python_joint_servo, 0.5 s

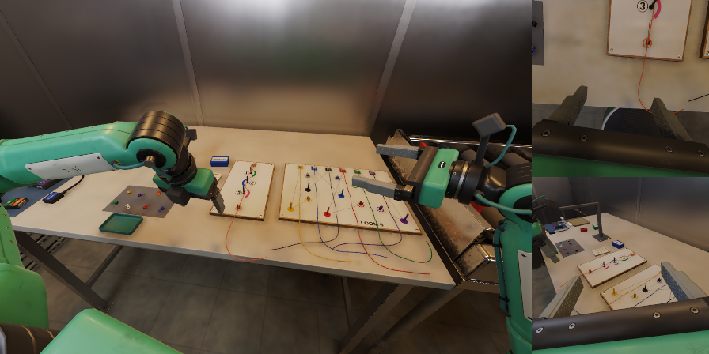R joints 44 25 -16 128 -107 71 -10, 527 -62 245, 41 89 -22, 91 -38 16, 110. L joints 100 71 -81 140 -88 95 74, 411 291 124, 27 2 -96, 9 -100 1, 90. Torso joints 519. Camera 135 30 473, 75 26 -61, 33 -94 0
right.servo_j([0.763, 0.442, -0.288, 2.233, -1.861, 1.248, -0.177])
right.gripper.move(0.110)
left.servo_j([1.753, 1.247, -1.408, 2.451, -1.544, 1.656, 1.291])
left.gripper.move(0.090)
torso.move(0.519)

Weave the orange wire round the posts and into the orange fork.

right.servo_j([0.764, 0.441, -0.289, 2.232, -1.862, 1.248, -0.177])
left.servo_j([1.778, 1.267, -1.382, 2.443, -1.499, 1.689, 1.263])
